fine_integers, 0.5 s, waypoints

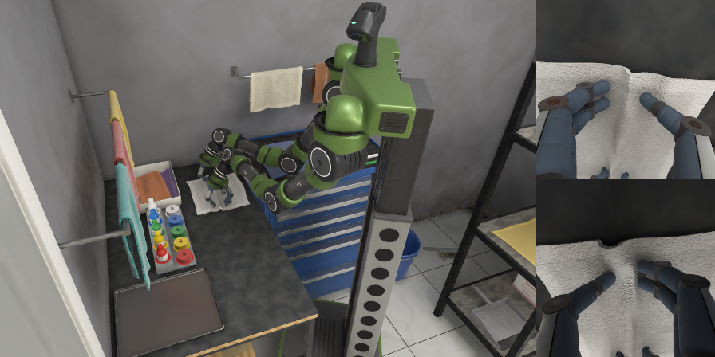R 641 -322 18, -2 -1 -100, -87 -49 2, 25, tips 0 -20 143, 12 22 145, -12 21 145. L 552 -160 19, -1 -1 -100, 87 50 -2, 35, tips 0 26 145, 12 -26 146, -12 -27 147. Base. Camera 104 1129 1104, 15 -80 -58, -98 -18 0
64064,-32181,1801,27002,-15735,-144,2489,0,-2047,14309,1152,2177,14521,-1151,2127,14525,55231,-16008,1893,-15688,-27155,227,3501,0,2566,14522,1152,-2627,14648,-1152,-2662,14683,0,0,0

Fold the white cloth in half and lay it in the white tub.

64118,-32210,1689,27003,-15739,-144,577,0,-1214,14387,1151,1186,14526,-1151,1119,14527,55225,-15994,1621,-15693,-27132,220,88,0,937,14182,1151,-1138,14434,-1152,-1104,14431,-1,-4,1
